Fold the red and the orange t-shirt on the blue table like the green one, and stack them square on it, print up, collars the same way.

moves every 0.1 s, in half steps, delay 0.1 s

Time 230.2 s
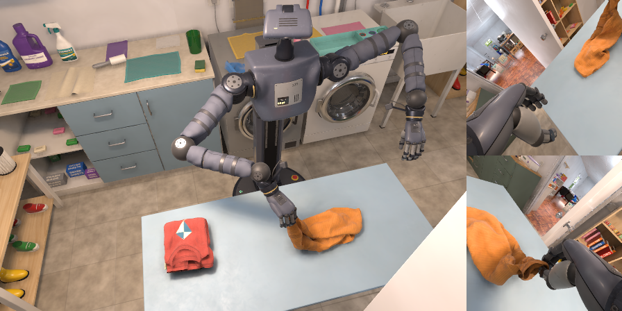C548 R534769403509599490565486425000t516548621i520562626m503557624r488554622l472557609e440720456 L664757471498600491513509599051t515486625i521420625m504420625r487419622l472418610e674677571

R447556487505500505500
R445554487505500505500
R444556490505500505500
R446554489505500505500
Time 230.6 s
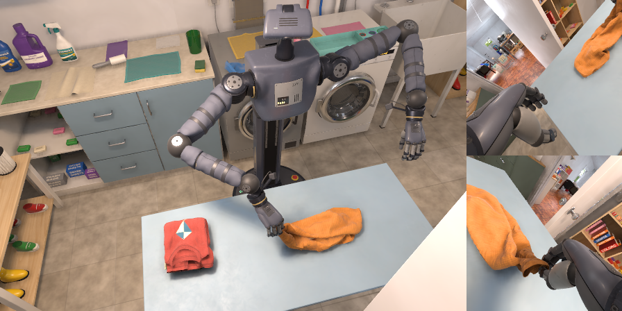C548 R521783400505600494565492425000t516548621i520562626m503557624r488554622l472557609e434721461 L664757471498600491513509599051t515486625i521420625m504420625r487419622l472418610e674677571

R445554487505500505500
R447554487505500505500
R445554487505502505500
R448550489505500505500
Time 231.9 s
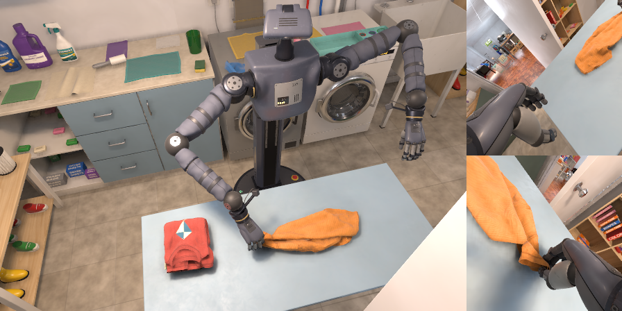C548 R505798397500600500565500424000t516548621i520562626m503557624r488554622l472557609e432722464 L662758469499600492515508599051t515486625i521420625m504420625r487420622l472419610e675680569

L456520433504516499500t500497500m500504500r500503500l500502500
L460518434504514499500t500495500i500503500m500502500r500504500l500504500
L459518438502512500500t501486497i500508499m500505499e495680441
L456516439501514498500t500496500i500505500m500505500r500505500l500504500
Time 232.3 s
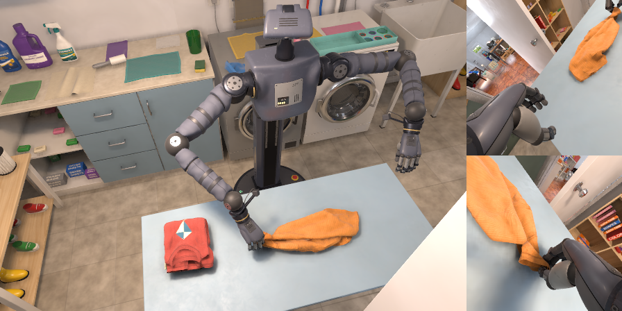C548 R505799397500600500565500424000t516548621i520562626m503557624r488554622l472557609e432722464 L654761457498600495524506597043t515481624i521424625m504423625r487425622l472423609e679707562

L454516440501516498500t500499500i500504500m500505500r500503500l500503500
L454520440502516500500t500499500i500502500m500501500r500504500l500504500
L457522443502516500500t500500501i500502500m500503500l500502500
L458520447502516500500t500496500i500502500m500502500r500503500l500503500
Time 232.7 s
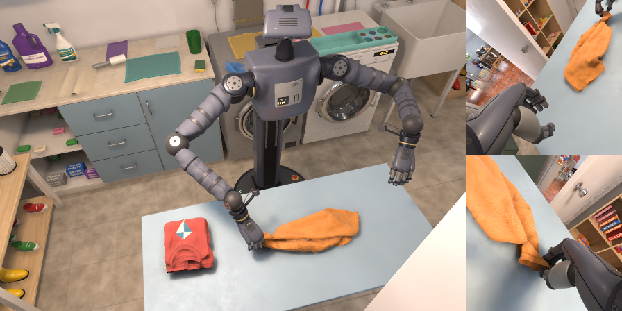C548 R505799397500600500565500424000t516548621i520562626m503557624r488554622l472557609e432723464 L645765444498600496535504594031t516475624i521429625m504428625r487429622l472427609e675731546

L460520448501514498500t499500500i500502500m500503500
L460520448501514498500t500496499i500502500m500501500r500503500l500504500
L459520451502514500500t501490498i500506499m500503499
L459522453502514500500t500501500i501500500m500501500r500503500l500503500
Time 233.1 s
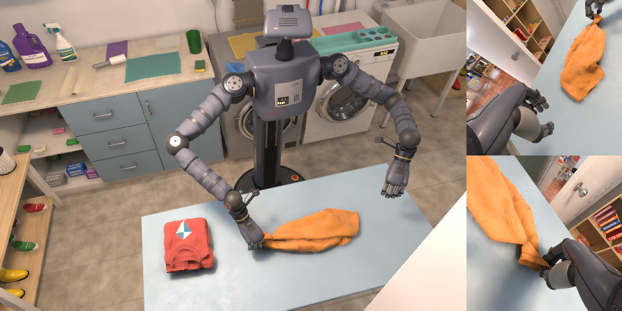C548 R505799397500600500565500424000t516548621i520562626m503557624r488554622l472557609e432723464 L636770433499600498545502589026t515472624i521432625m504431625r487433622l472430610e669739530

L461522454500514498500t500496499i500503499m500502499
L462522456500514498500t499502502i500501501m500502501r500502500l500502500
L462522458500514500500t499500501i500503501m500504501
L462524458500514500500t500500501i500503501m500504501r500502500l500502500
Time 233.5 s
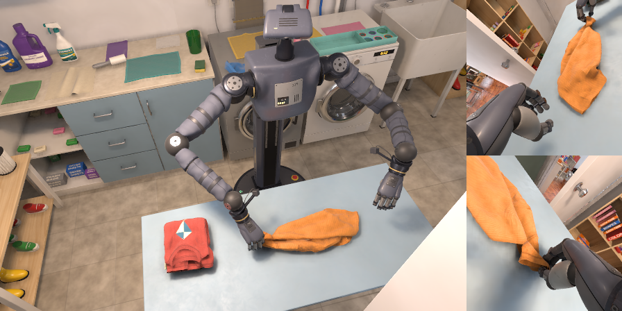C548 R505799397500600500565500424000t516548621i520562626m503557624r488554622l472557609e432723464 L628775423500600500555500584020t515470624i521435625m504433625r487435622l472433610e662743518

L463524460500514500500t500497499i500502499m500501499
L462522462500514500500t501492498i500504499m500502499r500502500l501502500
L462522466500514500500t500499500i500502500
L462524466500514500500t500496499i500504500m500503500r500502500l500502500
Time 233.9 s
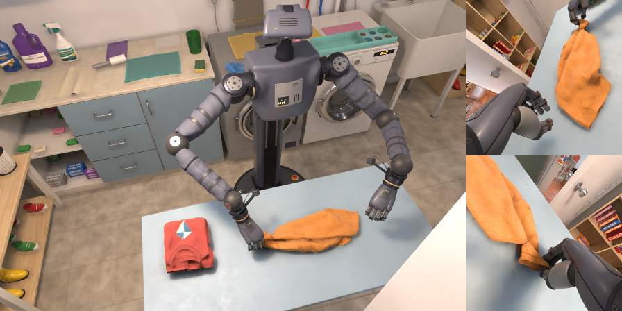C548 R505799397500600500565500424000t516548621i520562626m503557624r488554622l472557609e432723464 L619780414500600500563500577013t516465623i521439625m504437625r487437622l472435610e655745508

L462526466500516500500t500502500i500499500m500499500
L461526467500516498500t500495499i500503499m500501500r500502500l500502500
L459528467500516498500t500501501i500500501m500502500
L458528465498518500500t500499500i500502500m500501500r500502500l500502500
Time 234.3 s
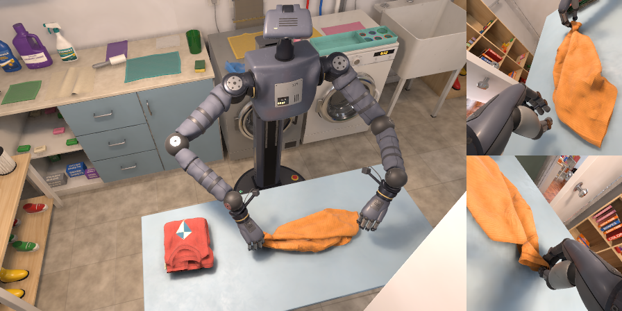C548 R505799397500600500565500424000t516548621i520562626m503557624r488554622l472557609e432723464 L611786407500600501572499569009t516464623i521441625m504438625r487439622l472437610e647746499

L459528467498518500500t499502501m500502500
L462530471500516500500t500498500i500502499m500501500
L464530474500514500500t501493498i499504499m500502500l500501500
L470528479498514500500t500501500i500499500m500499500
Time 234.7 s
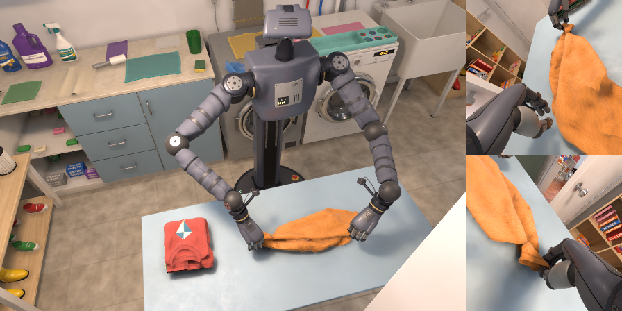C548 R505799397500600500565500424000t516548621i520562626m503557624r488554622l472557609e432723464 L602792400500600501580500560007t515464624i521443625m504440625r487441622l472439610e637745490

L478526485498510500500t500496499i500502500m500501500
L485526489500506500500t499504502i500498501
L491526496t500499500i500501500m500501500
L496526499t500503501i500498500m500501500
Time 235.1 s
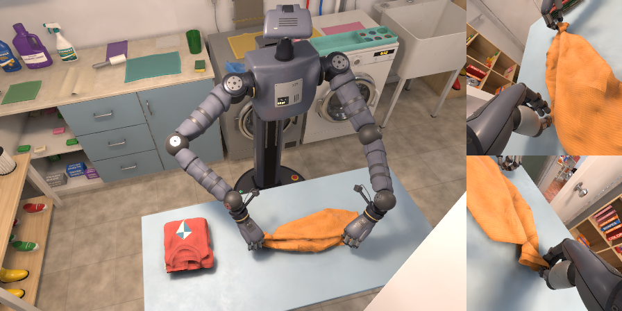C548 R505799397500600500565500424000t516548621i520562626m503557624r488554622l472557609e432723464 L598798397500600500584500554005t515462624i521443625m504441625r487441622l472439610e630744485

L498526500i500499500
L500522500
L500518502
L499512502
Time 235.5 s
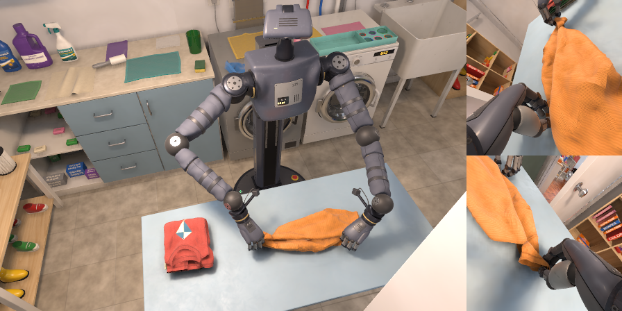C548 R505799397500600500565500424000t516548621i520562626m503557624r488554622l472557609e432723464 L598803397500600500584500554007t515464624i521442625m504442625r487441622l472439610e627745484

L498506500
hold
L502502500i500499501
L503502497500498500500
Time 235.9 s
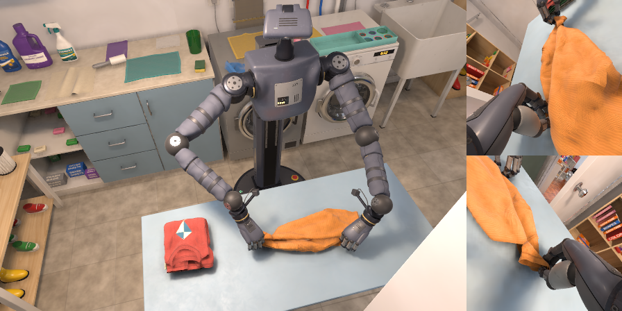C548 R505799397500600500565500424000t516548621i520562626m503557624r488554622l472557609e432723464 L597804397500600500584500554007t515464624i521443625m504442625r487441622l472439610e627745484

L505502495500494500500t500501501
L507504494500492500500
L510504491500490500500
L514504490500488500500t499501500
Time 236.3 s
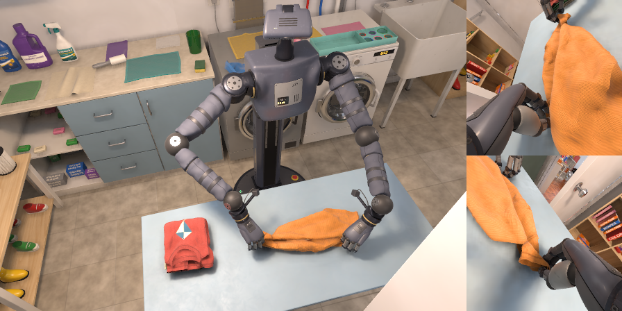C548 R505799397500600500565500424000t516548621i520562626m503557624r488554622l472557609e432723464 L598804396500600500582500558007t516464625i521443626m504442625r487441622l472439610e627745484

L515504488500488500500
L515504486500486500500i501499500
L515504486500484498500
L517502487500484498500i500498500
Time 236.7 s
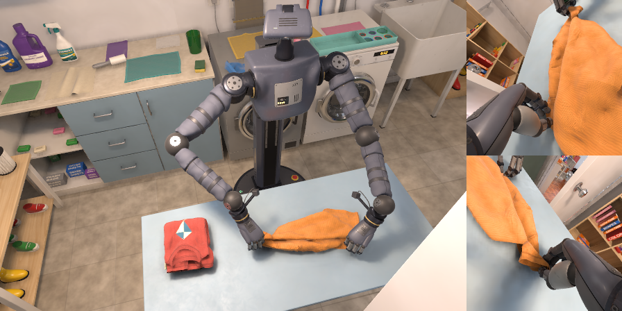C548 R505799397500600500565500424000t516548621i520562626m503557624r488554622l472557609e432723464 L601804393499600500576501565007t515465625i521443625m504442625r487441622l472439610e627745484

L519502487500482500500
L517504485500482500500
L515502486500482500500
L515502488500482500500
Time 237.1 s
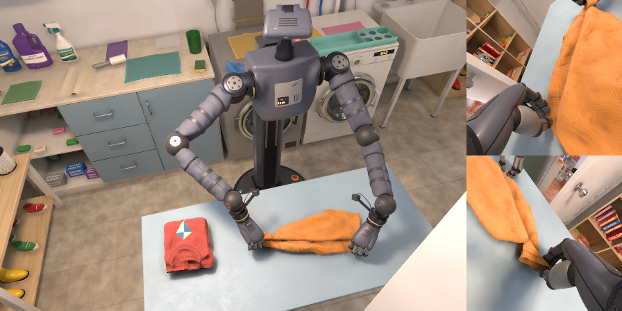C548 R505799397500600500565500424000t516548621i520562626m503557624r488554622l472557609e432723464 L604804390500600500567500574008t515465625i521442625m504442625r487441622l472439610e627744484

L516502490500484500500
L513502493500484498500t499500499
L511502495500484498500
L510502498500486500500t499501500l500499500
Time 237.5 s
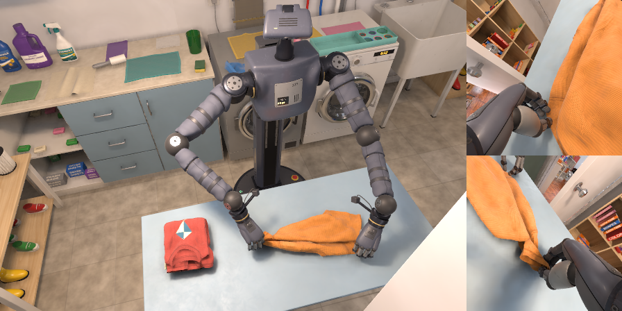C548 R505799397500600500565500424000t516548621i520562626m503557624r488554622l472557609e432723464 L607804388500600500557500582008t515464624i521441625m504442625r487441622l472439610e627744484

L508500500500488500500t500501500
L506496500500488500500
L504496501500492500500t501500500
hold
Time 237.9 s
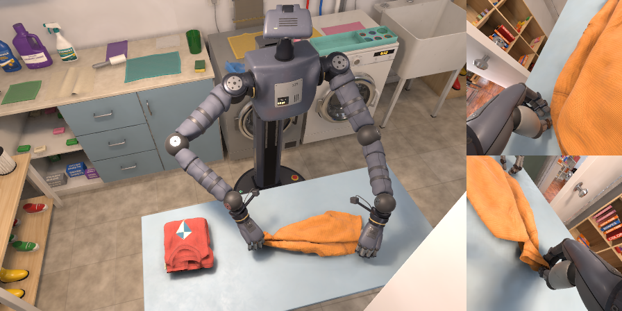C548 R505799397500600500565500424000t516548621i520562626m503557624r488554622l472557609e432723464 L608804388500600500550500587009t514465624i521441625m504442625r487441622l472439610e629746486

hold
Li500501500
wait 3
L500490500500496500500t500502501i500498500m500498501r500498500l500498500e511494501
L502480501500490500500t500505500i500495500m500495500r500495500l500495500
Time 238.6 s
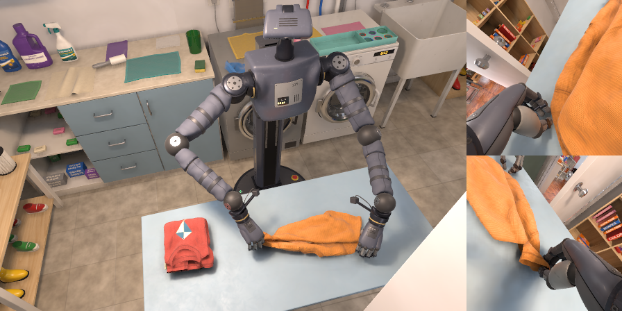C548 R505799397500600500565500424000t516548621i520562626m503557624r488554622l472557609e432723464 L608804388500600500549500587008t515465624i521442625m504442625r487441622l472438610e630745486

L506474500500488500500m500495500
L505474503500488500500t500503500
L502472501500488500500t500504500i500496500m500496500r500496500l500497500
L502474501500490500500
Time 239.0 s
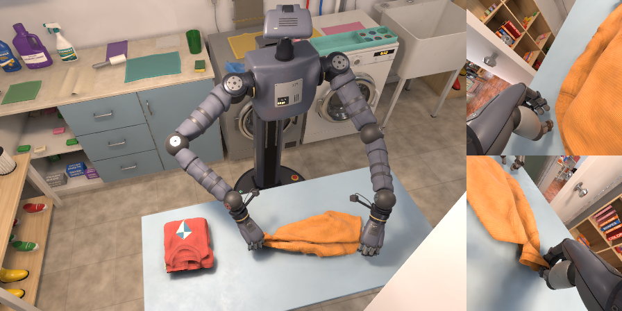C548 R505799397500600500565500424000t516548621i520562626m503557624r488554622l472557609e432723464 L609798388500600500541500591018t515470624i521437625m504436625r487436622l472434610e634745488

L502482501500494500500
hold
hold
hold
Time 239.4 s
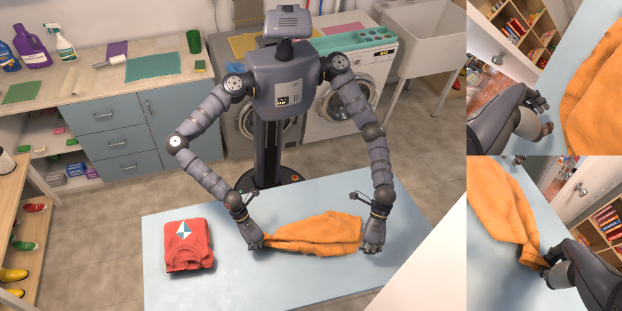C548 R505799397500600500565500424000t516548621i520562626m503557624r488554622l472557609e432723464 L609795388500600500538500593024t515473624i521434625m504434625r487433622l472432610e635745488

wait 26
R500498500 L500498500
Re500500498 Le501506498
Re496506499 Le505512497
Re494514501 L500498500e508520498
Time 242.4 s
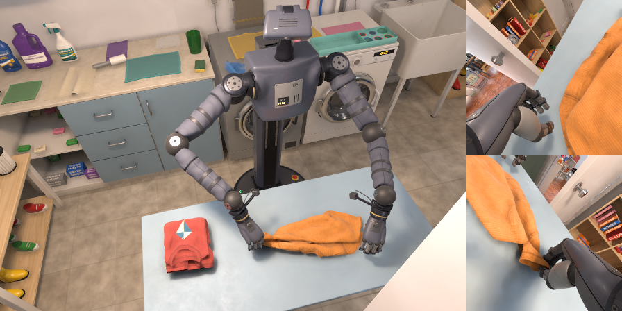C548 R505799397500600500565500424000t516548621i520562626m503557624r488554622l472557609e432722464 L609795388500600500538500593024t515473624i521434625m504434625r487433622l472432610e635745488

Re492520502 Le510522498
Re492522502 L500498500e509524496
Re492522502 Le507524496
Re494522501 Le507524496
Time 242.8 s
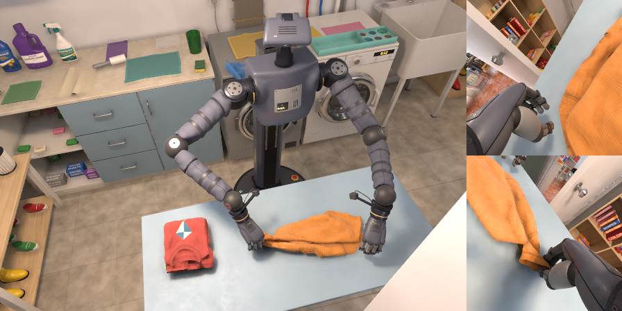C548 R505799397500600500565500424000t516548621i520562626m503557624r488554622l472557609e430726464 L609795388500600500538500593024t515473624i521434625m504434625r487433622l472432610e637750488

Re496520501 L500500500e505520497
R500502500e496516501 Le503516497
Re498510500 L500500500
hold
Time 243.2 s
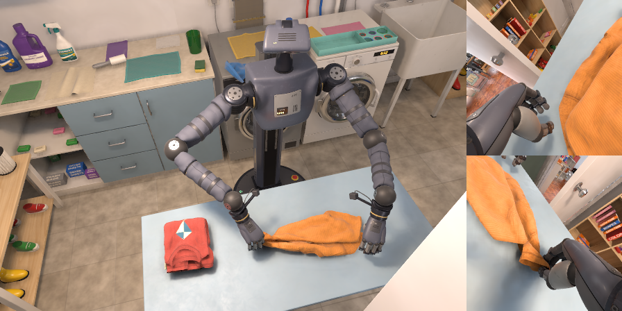C548 R505799396500600500565500424000t516548621i520562626m503557624r488554622l472557609e429731464 L609795388500600500538500593024t515473624i521434625m504434625r487433622l472432610e638754487

hold
hold
hold
hold
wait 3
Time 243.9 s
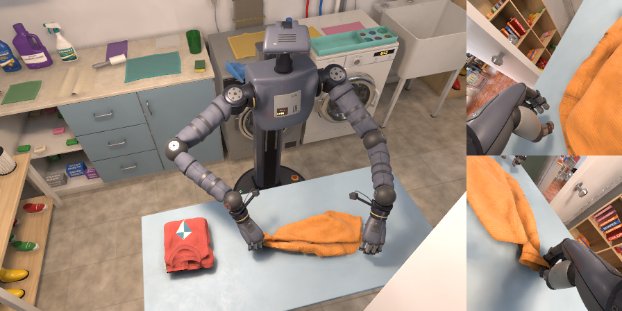C548 R505799396500600500565500424000t516548621i520562626m503557624r488554622l472557609e429731464 L609795388500600500538500593024t515473624i521434625m504434625r487433622l472432610e638755487

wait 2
L494500501500514500500t500502500i500498500m500498500r500498500l500497500
L486500503500526500500t500504500i500496500m500496500r500496500l500495500
L484500502500530500500t500504500i500496500
L484500502500530500500t500504500i500496500m500496500r500497500l500497500
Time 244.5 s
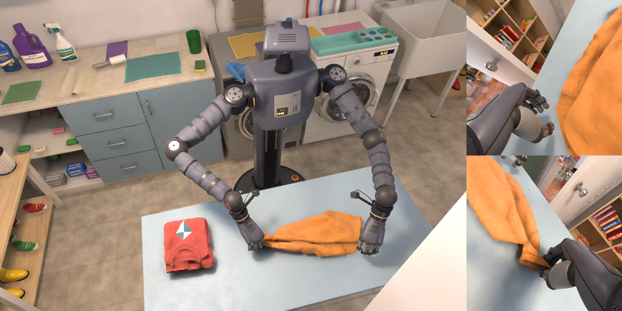C548 R505799396500600500565500424000t516548621i520562626m503557624r488554622l472557609e429731464 L607795389500600500549500587029t515475624i521431625m504431625r487430622l472428610e637754486

L484500502500530500500t500503500i500497500r500497500l500497500
L486502502500528500500t500504500i500496500m500496500r500496500l500496500
L488502503500526500500
L488502503500524500500t501503500i500497500m500497500r500497500l500497500
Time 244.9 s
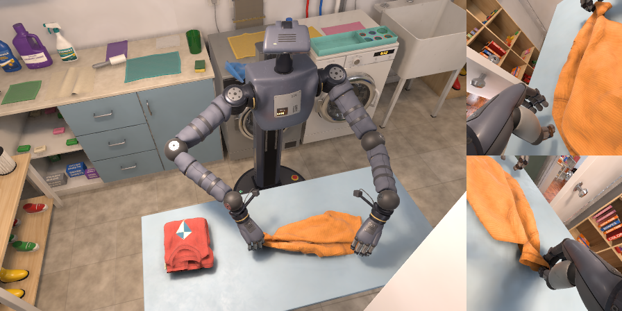C548 R505799396500600500565500424000t516548621i520562626m503557624r488554622l472557609e429731464 L604795389500600500568500573039t514480624i521426625m504426625r487426622l472423610e634752483

L488504503500522500500
L488504501500522500500t500503500i500498500m500498500r500498500
L488504501500520500500
L490504502500518500500m500498500l500499500
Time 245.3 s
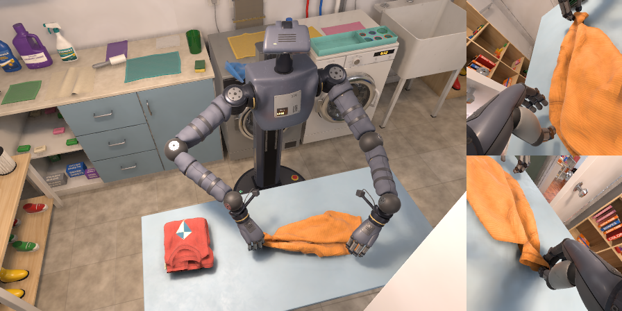C548 R505799396500600500565500424000t516548621i520562626m503557624r488554622l472557609e429731464 L601796389500600500579500561044t515483624i521424625m504424625r487423622l472422610e630750480

L490504502500518500500m500499500r500499500
L492504502500516500500
L492506500500514500500
L492508502500512500500
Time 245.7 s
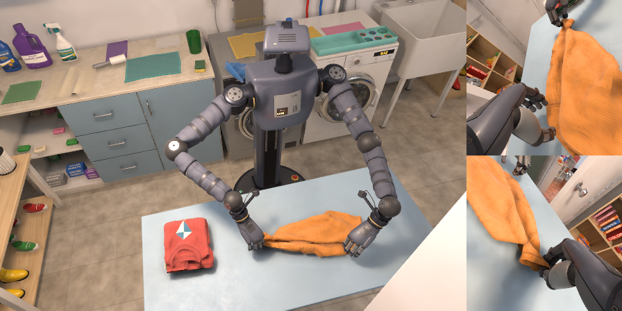C548 R505799396500600500565500424000t516548621i520562626m503557624r488554622l472557609e429731464 L600797390500600500586500552045t515483624i521423625m504423625r487423622l472421610e628749478

L494508501500510500500
L494510501500510500500
L494514500500510500500
L494516500500510500500
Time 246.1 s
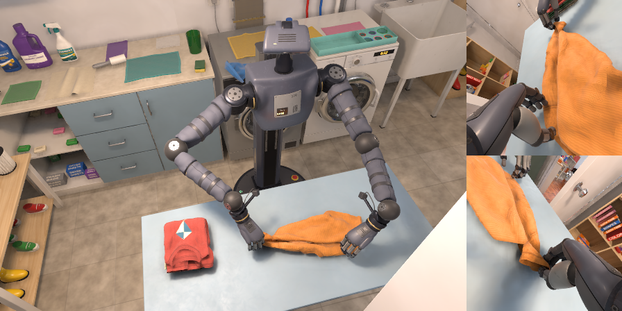C548 R505799396500600500565500424000t516548621i520562626m503557624r488554622l472557609e429731464 L598799390500600500590500545045t515483624i521423625m504423625r487422622l472421610e625748476

L496516501
L499516502500504500500
L500514502
L500510500
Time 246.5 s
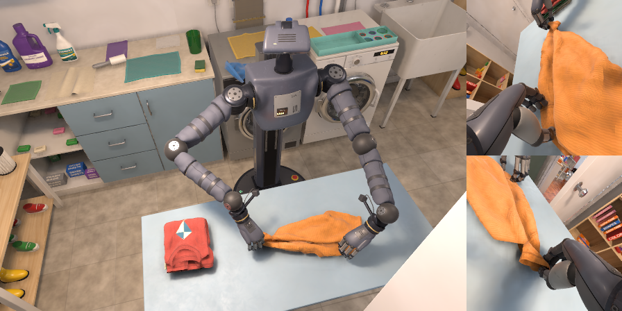C548 R505799396500600500565500424000t516548621i520562626m503557624r488554622l472557609e429731464 L597803390500600500592500540045t515483624i521423625m504423625r487422622l472421610e621747475

L500508498
L500506500
L500506500i500499500
hold
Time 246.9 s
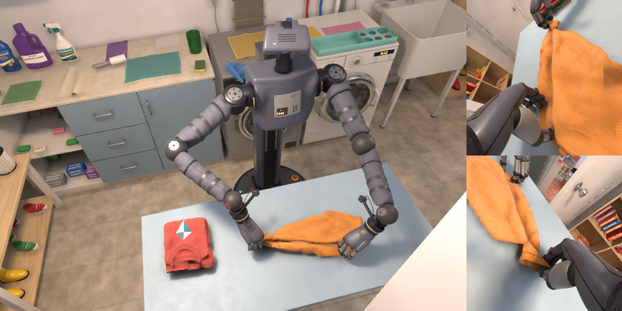C548 R505799397500600500565500424000t516548621i520562626m503557624r488554622l472557609e429731464 L597804390500600500592500540045t515483624i521424625m504423625r487422622l472421610e621746474

hold
hold
Li500498500
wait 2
Lm500499501
Lt501501501
hold
Li499498501
Lt500498500i500500501m500501500r500505500l501505500
Lt500493499i500503500m500503499r500506500l501506500
Lt501488498i500506499m500504499r500506500
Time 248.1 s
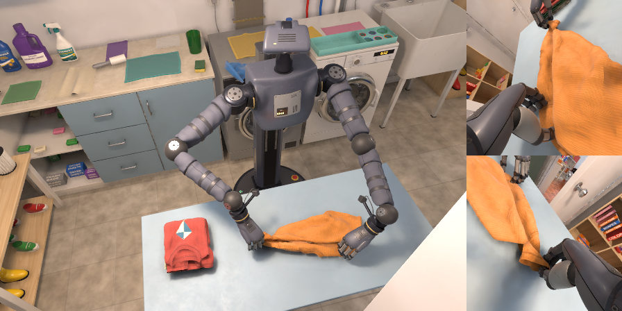C548 R505799397500600500565500424000t516548621i520562626m503557624r488554622l472557609e429731464 L597804390500600499592501540045t515483625i521423626m504423626r487424622l472422610e620746474

Lt500491498l500503500
Lt500491498i500506499m500504499r500503500l500503500
Lt500495499m500503500r500503500
Lt501493499i500506500m500504500l500502500
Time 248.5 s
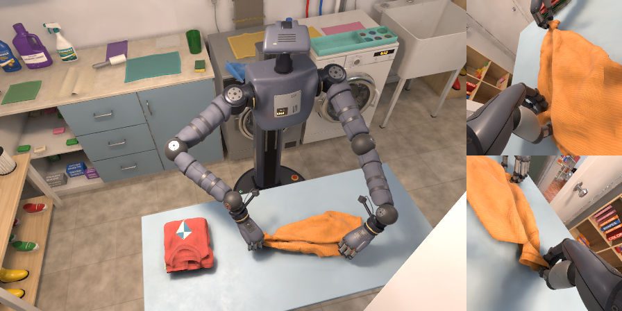C548 R505799397500600500565500424000t516548621i520562626m503557624r488554622l472557609e429731464 L597804390500600499592501540030t515472623i521428625m504427624r487430622l473428610e620746474

Lt501492499i500506500m500504500r500502500l500502500
Lt501488497i500509499m500505499r500503500l500503500
Lt500492498m500505500r500504500l500504500
Lt500493498i500507498m500505499r500504500l500505500
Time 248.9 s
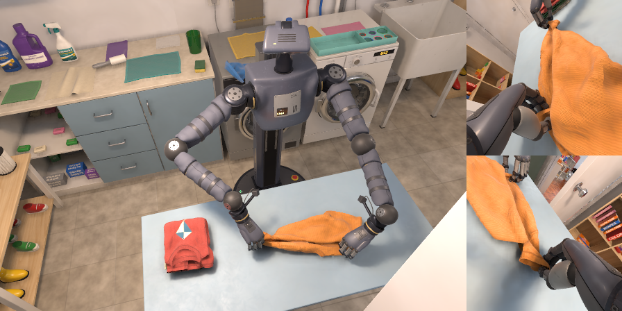C548 R505799397500600500565500424000t516548621i520562626m503557624r488554622l472557609e429731464 L597804390500600499592501540015t517463621i521434625m504433624r487433622l473431610e620746474

Lt500498500i500504499m500503500r500504500
Lt500496499i500505499m500503499r500503500l500503499
Lm500503500r500503500l500503500
Lt501491497i499507499m500504500l500502500
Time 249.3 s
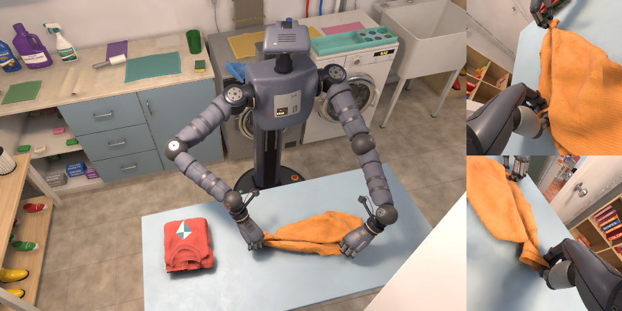C548 R505799397500600500565500424000t516548621i520562626m503557624r488554622l472557609e429731464 L597804390500600500592500540005t516458620i521439624m504437624r487438622l473436609e620746474

Lt501491496i499508498m500504499r500502500l500502500
Lt502486494i499511497m500506499r500502500l500502500
Lr500503500l500502500
Lt502484493i500513496m500506498l500502500
Lt502483492i500514495m501506497r500503500l500503500
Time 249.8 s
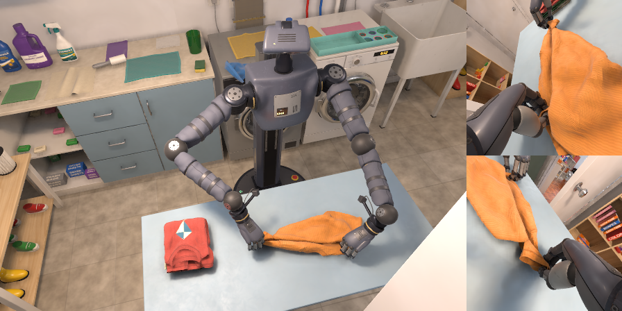C548 R505799397500600500565500424000t516548621i520562626m503557624r488554622l472557609e429731464 L597804390500600500592500540000t516456620i520440624m504441624r487441622l473439609e620746474

Lt502482492m501506498
Li499515495m501507498
L502504501r500501500l500501500
Lt502481491i499516494m500508497r500501500l500501500
Lr500502500l500502500
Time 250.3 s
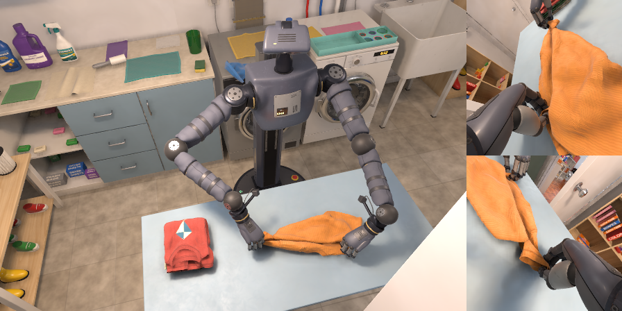C548 R505799397500600500565500424000t516548621i520562626m503557624r488554622l472557609e429731464 L597804390500600500592501540000t517455621i520440625m505442625r487444622l472443609e620746474

Li500517494
Lt502480490m500508497
hold
Lm500508497r500501500l500501500
Lt501479490
Li498517493r500501500
R502496500 L502502501i498518493m501508496r500501500l500501500
R503492497 L502494501
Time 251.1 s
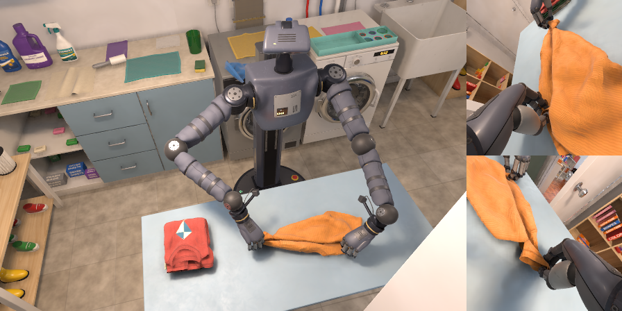C548 R505799397500600500565500424000t516548621i520562626m503557624r488554622l472557609e429731464 L597804390500600499591501540000t517455621i522440625m503443625r487447622l472445609e621746474

R507486494500500498500 L500484502500498502500t501479489
R508482492498500499500 L500476502499496502500r500501500
R508478492498500499500 L500472502499496502500
R508478492497500497500 L502470500499496502500
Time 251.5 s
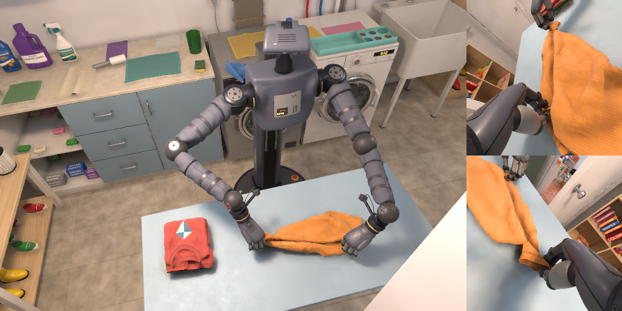C548 R506796395501600499565499424000t516548621i520562626m503557624r488554622l472557609e430730464 L597800390499600499591502542000t518455622i523440626m504443625r487448622l472446609e624748476

R508476490497500497500 L500468498499496504500
R507474488495500497500 L502464500497496505500
R509470485495500495500 L504462499497496505500
R510466483495500495500 L506458499498494507500
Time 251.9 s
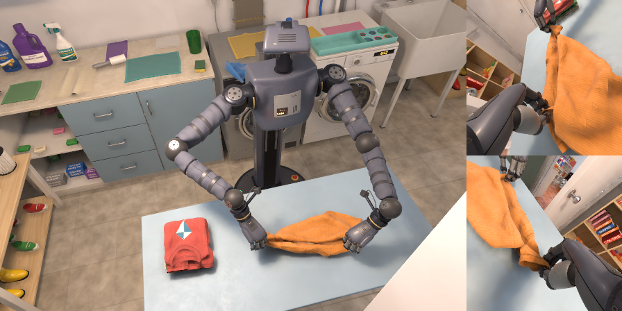C548 R508791393503600497565496424000t516548621i520562626m503557624r488554622l472557609e430730463 L597794390496600498590504544000t518455622i523440626m504443625r487448622l472446609e626748477

R510464481495500495500 L506454499496492507500e527494508
R511462479495502495500 L510452498496492509500
R511458477492502494500 L510450498496492509500
R510456475492502494500 L511446495496490509500
